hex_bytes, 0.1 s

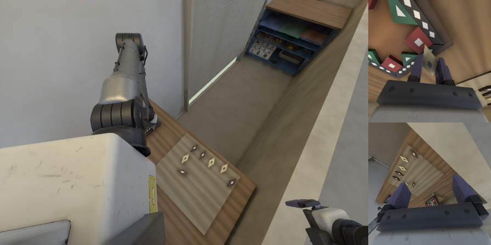R 328 424 -92, 0 100 0, 16 0 -99, 94. L -227 785 400, 0 100 0, 100 0 -6, 30. Base. Camera 1669, 0 88 47, 100 0 0

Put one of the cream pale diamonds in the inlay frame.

8008008008008008000007E572381081980A7CEFFF800800800
